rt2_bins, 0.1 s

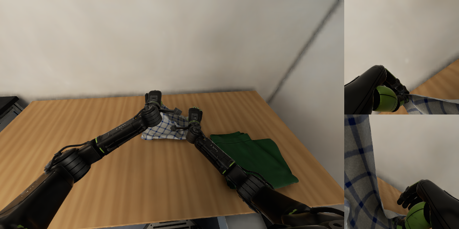R 645 -182 833, 61 -16 -77, 75 -19 63, 26, tips 15 26 124, 21 67 125, 4 68 125, -12 68 121, -27 70 109. L 635 12 963, 56 -2 -83, -83 4 -56, 0, tips 16 -42 125, 22 -50 126, 6 -47 126, -12 -47 122, -27 -49 110. Base. Head -6 46. Camera 104 -8 1418, 69 -7 -72, -10 -100 0

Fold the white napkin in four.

0 129 125 127 130 132 129 186 128 128 128 128 128 128 128 128 128 128 128 128 128 128 128 128 128 128 128 128 128 254 128 128 128 128 128 128 128 128 128 128 128 128 128 128 128 128 128 128 128 128
